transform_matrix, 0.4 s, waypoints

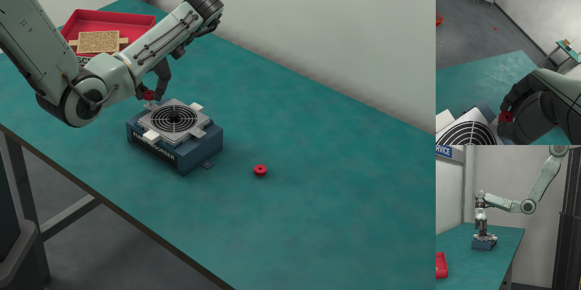R 511 -120 116, 0 0 -100, 16 99 0, 18, tips 20 37 148, 31 74 150, 8 74 149, -13 52 67. Base. Camera -693 -530 992, 76 16 -63, 21 -98 1
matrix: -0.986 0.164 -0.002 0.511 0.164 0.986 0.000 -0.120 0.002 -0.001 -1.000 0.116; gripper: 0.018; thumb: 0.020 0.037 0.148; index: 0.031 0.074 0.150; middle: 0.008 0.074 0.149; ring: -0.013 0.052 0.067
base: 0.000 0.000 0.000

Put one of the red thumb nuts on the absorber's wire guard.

matrix: -0.986 0.166 -0.002 0.511 0.166 0.986 -0.001 -0.120 0.002 -0.002 -1.000 0.111; gripper: 0.003; thumb: 0.022 0.057 0.142; index: 0.029 0.064 0.146; middle: 0.008 0.065 0.145
